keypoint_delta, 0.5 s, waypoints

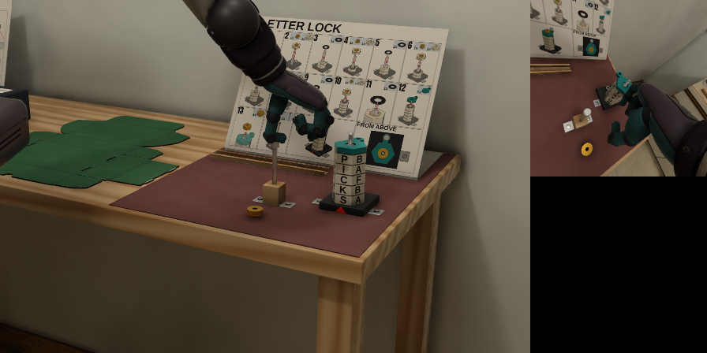R 54 345 1179, -3 100 10, 96 0 27, 21, tips 17 21 106, 17 72 108, 6 43 74, -10 40 66, -22 39 59. Base. Camera 465, 0 32 95, 100 -1 0

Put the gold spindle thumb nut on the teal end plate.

R423587486515501473502500483t500501501i500499500m500500500r500500500l500499499 B500500500
